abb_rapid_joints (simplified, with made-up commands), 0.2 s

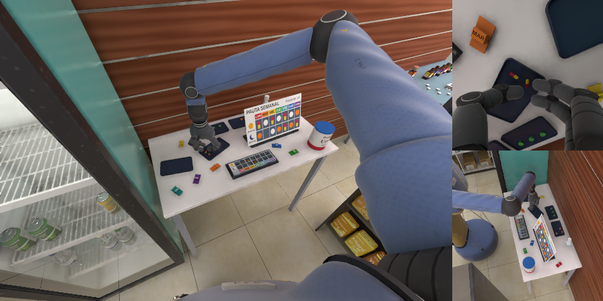R joints 97 22 -113 101 -71 -4 107, 759 -53 17, 10 -6 -99, 48 88 0, 13, tips 0 -19 159, 15 17 160, -15 17 160. Torso joints 644. Base. Camera 135 -21 685, 66 -14 -74, -21 -98 0
MoveAbsJ [97.4,21.7,-113.4,101.4,-70.7,-4.0,107.5], v10, fine, tool0;
g_MoveTo 13.3;
Set_thumb [0.0,-18.6,158.8];
Set_index [15.2,17.2,160.3];
Set_middle [-15.2,17.2,159.9];
Set_torso [644.0];
Set_base [0.0,0.0,0.0];

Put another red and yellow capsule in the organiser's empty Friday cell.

MoveAbsJ [97.1,21.6,-113.4,101.4,-70.6,-4.3,107.5], v10, fine, tool0;
g_MoveTo 13.4;
Set_thumb [0.0,-18.5,158.8];
Set_index [15.2,17.4,160.3];
Set_middle [-15.2,17.3,159.9];
Set_base [0.0,-0.1,0.0];
